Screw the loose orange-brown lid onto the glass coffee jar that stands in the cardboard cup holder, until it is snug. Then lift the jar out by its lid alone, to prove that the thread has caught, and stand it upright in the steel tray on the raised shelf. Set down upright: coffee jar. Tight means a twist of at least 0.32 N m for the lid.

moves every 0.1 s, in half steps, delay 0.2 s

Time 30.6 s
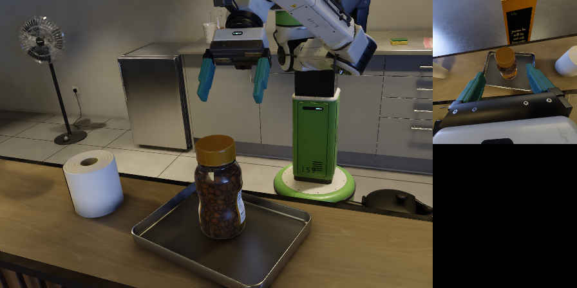C525 R502554410474564428406500534089e579558489

hold
hold
hold
hold
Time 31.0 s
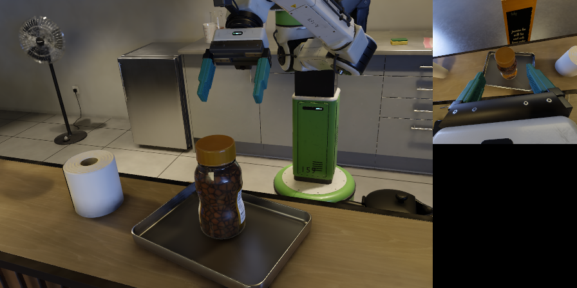C525 R502554410474564428406500534089e579558489

done
